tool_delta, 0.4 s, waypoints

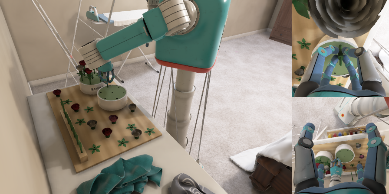R 47 380 1070, 0 100 -1, -37 -1 -93, 126, tips 0 -73 123, 72 0 123, 0 72 123, -72 0 123. L -200 598 990, 2 100 -1, 5 1 100, 14, tips 0 14 123, 14 0 123, 0 -13 123, -13 0 123. Base. Camera 723, 2 58 82, 100 -4 0

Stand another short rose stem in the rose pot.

R500500500 L500500500500500500507t500504500i502500500m500496500r496500500 B500500500
